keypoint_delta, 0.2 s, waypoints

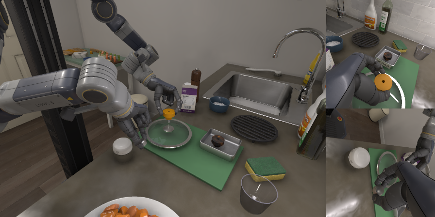R -59 347 397, 39 91 -14, -6 18 98, 19, tips 16 29 124, 24 62 126, 5 63 125, -10 43 56, -22 42 51. L 29 347 559, 14 69 -71, -98 0 -19, 38, tips 14 -18 125, 23 -71 125, 6 -71 126, -10 -42 56, -22 -42 51. Base. Camera 461, 1 52 86, 100 -2 0

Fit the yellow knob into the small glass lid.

R500500500498502515500497486t500510497i499498499m500493497r500499500l500500500 L500501500515499503486499497t501481497i499508498m500509497r500500501l500500500 B500500500
